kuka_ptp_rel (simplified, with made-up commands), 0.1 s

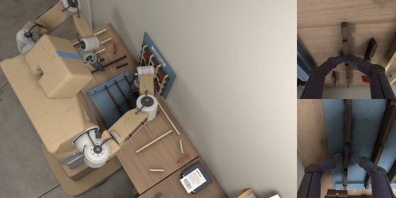R joints 81 -8 -105 56 -66 5 -23, 405 -9 896, -4 16 -99, -100 3 4, 15, tips 0 -16 146, 0 15 146. L joints 78 33 -115 123 -66 -46 84, 326 227 881, 34 -1 -94, 5 100 0, 2, tips 0 9 145, 0 -9 146. Torso joints 600. Base. Camera -25 -498 2444, 28 25 -93, 83 -55 10

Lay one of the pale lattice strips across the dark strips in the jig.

R: PTP_REL {A1 0.82, A2 1.19, A3 0.98, A4 2.16, A5 -0.99, A6 -0.38, A7 1.25}
R: GRIP(14.6)
L: PTP_REL {A1 1.62, A2 -0.43, A3 0.52, A4 1.69, A5 -2.38, A6 1.31, A7 2.97}
L: GRIP(0.0)
